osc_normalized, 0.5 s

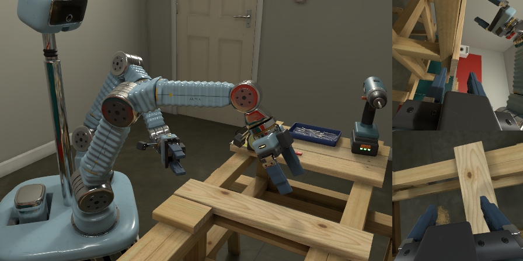R 527 -575 871, 40 -40 -82, -72 -70 0, 88. L 321 -298 796, 9 -100 1, 0 1 100, 44. Camera 104 -1249 1303, 25 89 -38, 96 -26 2

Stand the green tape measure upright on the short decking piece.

[0.095, 0.739, 0.118, 0.009, 0.017, -0.031, -0.58, 0.285, 0.657, 0.055, 0.000, 0.000, 0.000, 0.07]
